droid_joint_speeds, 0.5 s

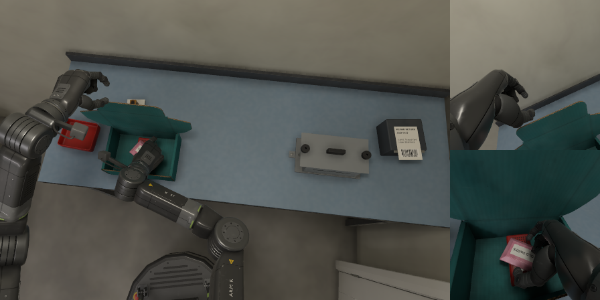R joints 63 11 -70 77 19 -82 111, 617 -13 44, 27 32 -91, 74 -67 -2, 40, tips 15 9 117, 15 85 118, 6 44 74, -10 40 66, -21 40 58. L joints 82 6 -38 66 38 -70 29, 687 1 357, 30 -33 -89, -91 19 -37, 14, tips 15 -26 125, 15 -67 125, 6 -44 75, -10 -40 66, -22 -39 59. Torso joints 317. Base. Camera 316 -263 1050, 27 -2 -96, -9 -100 0

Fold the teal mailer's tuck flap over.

[0.10, 0.05, 0.13, 0.22, 0.09, -0.21, -0.07, 0.58, 0.000, 0.000, 0.000, 0.000, 0.000, 0.000, 0.000, 0.000, 0.000, 0.000, 0.000, 0.000, 0.000, 0.000, 0.000, -0.21, 0.05, -0.03, 0.15, -0.08, 0.08, 0.05, 0.85, 0.000, 0.000, 0.000, 0.000, 0.000, 0.000, 0.000, 0.000, 0.000, 0.000, 0.000, 0.000, 0.000, 0.000, 0.000, 0.000, 0.000, 0.000, 0.000]
